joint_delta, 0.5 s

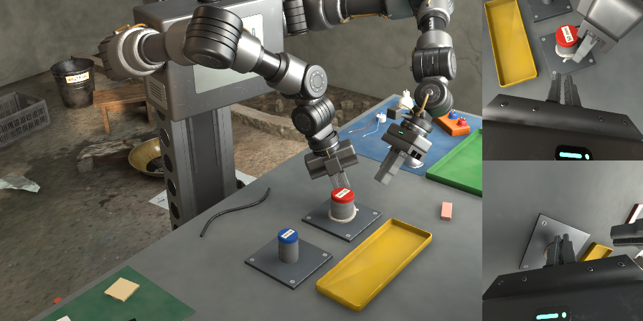R joints 111 -5 -125 98 -44 -5 -133, 542 45 775, 32 20 -93, 50 80 34, 5. L joints 106 31 -126 90 -23 32 -123, 587 114 818, -3 -65 -76, -96 24 -16, 9. Torso joints 570. Base. Camera 1400 -727 1524, -75 44 -49, 53 84 -6

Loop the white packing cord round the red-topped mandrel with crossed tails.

R508423485406421643398495 L548538512579434427539501 T499 B500500500
